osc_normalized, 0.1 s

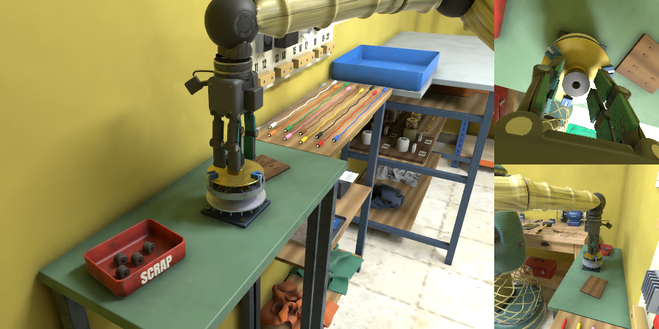R 746 -195 968, 1 0 -100, -13 -99 0, 43. Camera 473 424 1294, 33 -83 -46, -93 -37 -1

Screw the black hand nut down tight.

[-0.004, 0.005, 0.000, 0.001, -0.001, -0.033, 0.94]
